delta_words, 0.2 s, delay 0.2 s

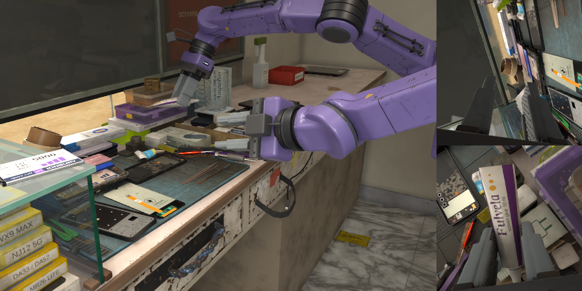R -100 252 1027, -42 87 -26, -49 2 87, 30. L 12 225 671, -74 26 62, -9 88 -47, 32. Camera 378, 0 35 94, 100 0 0

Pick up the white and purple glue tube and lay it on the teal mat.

R right 3 down 1 near 54 tipnear 14 cw 13 tipright 3 close 10 L left 8 down 4 away 6 tipnear 15 cw 5 tipleft 12
